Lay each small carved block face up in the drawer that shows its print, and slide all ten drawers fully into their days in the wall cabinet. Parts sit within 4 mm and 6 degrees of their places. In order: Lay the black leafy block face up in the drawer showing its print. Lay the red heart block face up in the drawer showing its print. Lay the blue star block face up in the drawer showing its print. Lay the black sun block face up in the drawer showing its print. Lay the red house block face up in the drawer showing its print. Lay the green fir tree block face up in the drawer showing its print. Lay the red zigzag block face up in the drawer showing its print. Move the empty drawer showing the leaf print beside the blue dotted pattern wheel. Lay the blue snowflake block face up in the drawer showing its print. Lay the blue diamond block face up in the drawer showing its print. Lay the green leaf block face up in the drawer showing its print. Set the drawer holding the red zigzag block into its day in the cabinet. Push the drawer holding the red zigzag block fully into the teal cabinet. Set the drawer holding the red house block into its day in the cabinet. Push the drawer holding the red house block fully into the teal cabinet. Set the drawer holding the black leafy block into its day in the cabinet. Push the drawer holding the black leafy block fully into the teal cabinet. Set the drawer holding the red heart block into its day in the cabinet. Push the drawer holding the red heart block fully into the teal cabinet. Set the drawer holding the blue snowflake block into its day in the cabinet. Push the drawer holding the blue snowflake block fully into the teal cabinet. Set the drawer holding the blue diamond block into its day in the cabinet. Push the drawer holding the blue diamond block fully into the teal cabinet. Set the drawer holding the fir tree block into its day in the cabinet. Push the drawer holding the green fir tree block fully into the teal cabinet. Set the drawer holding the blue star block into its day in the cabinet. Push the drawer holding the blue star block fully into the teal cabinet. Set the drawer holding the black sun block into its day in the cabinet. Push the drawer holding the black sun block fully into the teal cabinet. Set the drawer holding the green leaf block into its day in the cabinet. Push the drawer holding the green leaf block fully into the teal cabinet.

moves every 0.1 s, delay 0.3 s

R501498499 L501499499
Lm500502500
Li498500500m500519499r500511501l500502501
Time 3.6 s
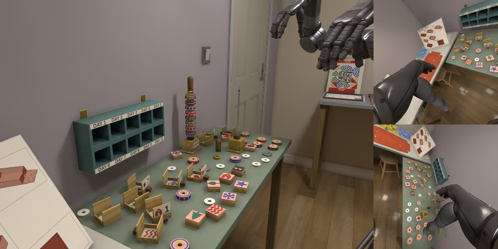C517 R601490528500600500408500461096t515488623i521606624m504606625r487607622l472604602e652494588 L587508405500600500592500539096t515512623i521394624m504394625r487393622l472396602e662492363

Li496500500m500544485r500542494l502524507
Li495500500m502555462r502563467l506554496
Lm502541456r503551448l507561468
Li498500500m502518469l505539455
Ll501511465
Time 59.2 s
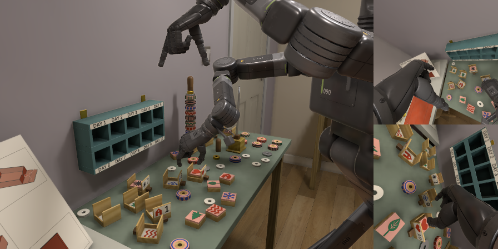C517 R504598469493593536401499483035t515513624i515581625m506543574r490540566l479539560e540526529 L497508426501600500599499515072t515512623i515395624m506457574r490460566l479461559e558497370

R529505506499519500500e500511492
R529505505498519500500e501514493
R529505506498519500500e502514493
R529505506499519500500e501510492
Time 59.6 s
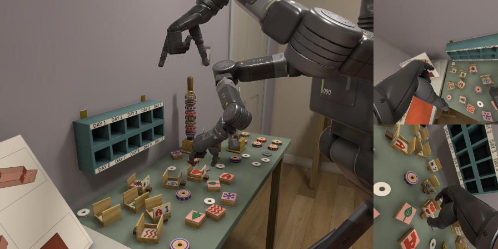C517 R516600471503594534401500510035t515513624i515581625m506543574r490540566l479539560e540529526 L497508426501600500599499515072t515512623i515395624m506457574r490460566l479461559e558497370

R530505506499520500500e499505490
R527505505499518501500e498502490
R520503504499513501500e499500493
R513501502500508500500e499498495
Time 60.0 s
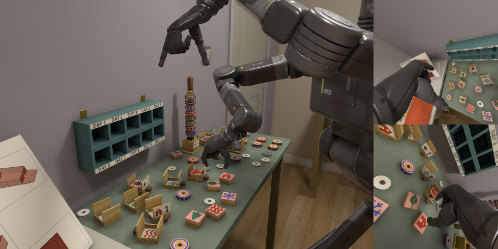C517 R528603473512595530407500536035t515513624i515581625m506543574r490540566l479539560e540533524 L497508426500600500599500515072t515512623i515395624m506457574r490460566l479461559e558497370

R507500501500504500500e498495496
Re498494497
hold
hold
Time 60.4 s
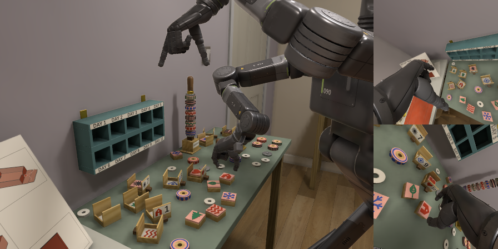C517 R536604474516595527414500551035t515513624i515581625m506543574r490540566l479539560e539533521 L497508426500600500599500515072t515512623i515395624m506457574r490460566l479461559e558497370

R501500500
hold
hold
hold
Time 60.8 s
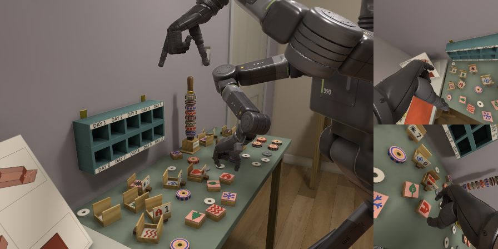C517 R536605474515595526414499552035t515513624i515581625m506543574r490540566l479539560e539532521 L497508426501600500599499515072t515512623i515395624m506457574r490460566l479461559e558497370

R501507500e498497496
R501515500e497496492
R500521500e499502491
R500521500e501508494
R501518500e502509497
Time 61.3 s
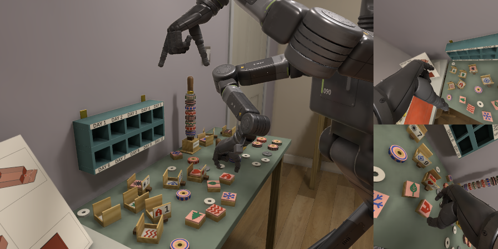C517 R536608474516595526414500552035t515513624i515581625m506543574r490540566l479539560e538531519 L497508426501600500599499515072t515512623i515395624m506457574r490460566l479461559e558497370

R501512500
R501505500
hold
hold
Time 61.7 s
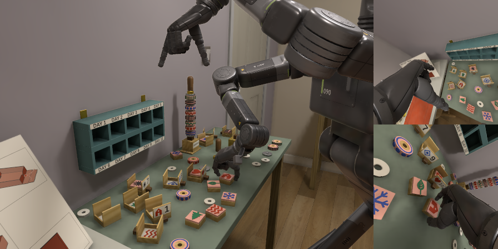C517 R536615474516595526414500552035t515513624i515581625m506543574r490540566l479539560e539534517 L497508426500600500599500515072t515512623i515395624m506457574r490460566l479461559e558497370

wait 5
Rt500505500i500495500
hold
Rt500505500i500495500
Rt500504500i500495500
Rt500504500i500495500
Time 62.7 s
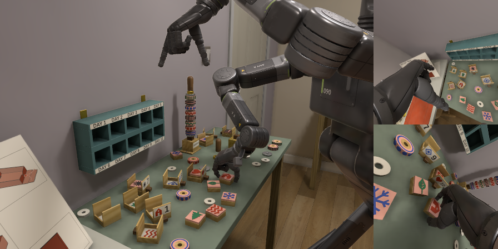C517 R536616474516595526414500552031t515515624i515579625m506543574r490540566l479539560e539535517 L497508426501600500599499515072t515512623i515395624m506457574r490460566l479461559e558497370

Rt500499500i500499500
R501499501500500499500t500504499i500495499r500500499
Rt501510498i501490498m500500497r500500497l500500498
R500499500t501515497i501486497l501500497
Ri502487498m500500497r500500497
